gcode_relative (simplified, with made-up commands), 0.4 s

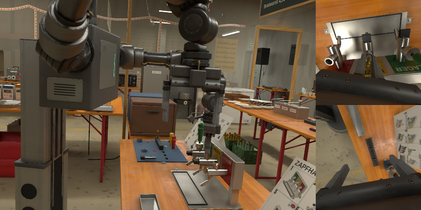R 437 -361 1170, 0 0 -100, 99 17 0, 110. L 541 135 942, 0 0 -100, 11 99 0, 15. Base. Camera 409 -989 1287, -8 99 -15, 99 9 7

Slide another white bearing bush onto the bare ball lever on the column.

T2 G91 G1 X0.0 Y0.0 Z0.0 A0.0 B0.1 C0.0 S28.0
